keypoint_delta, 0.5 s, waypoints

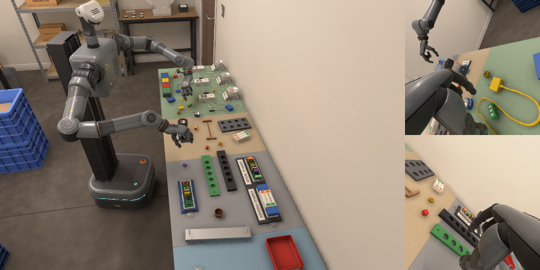R -82 894 970, 31 94 -17, 95 -29 12, 29, tips 16 15 123, 26 77 125, 6 44 75, -13 40 67. L -87 970 1523, 30 94 -17, 32 7 95, 38, tips 17 -9 124, 27 -84 125, 6 -43 75, -13 -40 67. Base. Camera 1050, 0 65 76, 100 0 0

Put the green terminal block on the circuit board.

R499499503496502502504499503t500500500i500500500m500500500r500500500 L500508500498500496502501504t500497500i500503500m500500500r500500500 B500500500
